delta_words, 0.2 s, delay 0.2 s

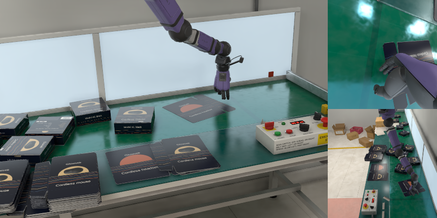R 278 781 2034, 15 80 58, -19 60 -77, 40, tips 15 20 122, 24 75 123, 6 75 123, -9 31 79, -18 32 70. Base. Camera 822, -2 39 92, 100 5 0

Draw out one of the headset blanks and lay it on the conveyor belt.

R left 1 down 4 near 1 close 1t500501500i500501500m500500500r500500499l500500501 B500500500
